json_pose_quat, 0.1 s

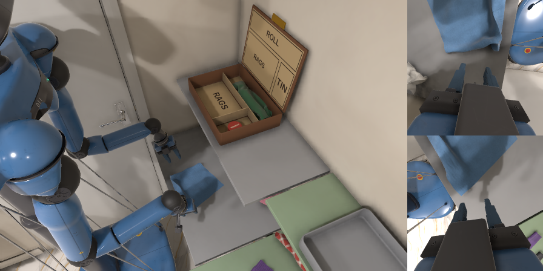R 383 -124 83, 27 18 -95, 94 -24 22, 44. L 406 174 84, 25 -21 -95, -95 14 -28, 44. Base. Camera 303 -669 1196, 20 63 -75, 93 -36 -5
{"right": {"position": [0.383, -0.124, 0.083], "rotation": [0.014, 0.772, 0.614, 0.164], "gripper": 0.044}, "left": {"position": [0.406, 0.174, 0.084], "rotation": [0.028, -0.637, 0.753, -0.161], "gripper": 0.044}, "base": [0.000, 0.000, 0.000]}

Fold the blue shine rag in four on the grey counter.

{"right": {"position": [0.382, -0.121, 0.080], "rotation": [0.001, 0.813, 0.565, 0.142]}, "left": {"position": [0.422, 0.152, 0.080], "rotation": [0.028, -0.583, 0.800, -0.139]}}
